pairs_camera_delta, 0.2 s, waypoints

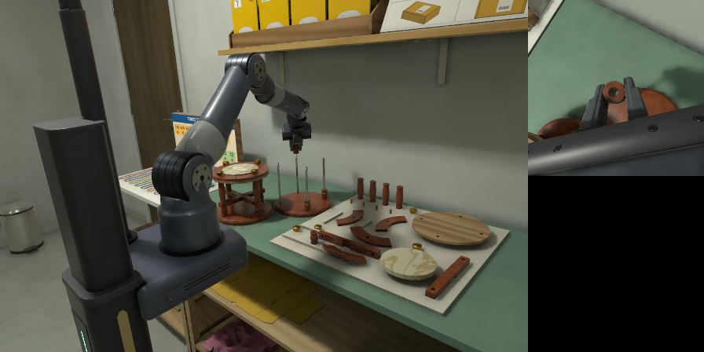R 129 -116 1515, 5 58 81, 100 -7 0, 23. Base. Camera 583, -7 -95 -31

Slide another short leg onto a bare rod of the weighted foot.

position x=+0 y=+6 z=+1 rotation rx=-0.2 ry=+0.7 rz=+0.0 grip=-22 | base forward=+0 left=+0 turn_left=+0.0
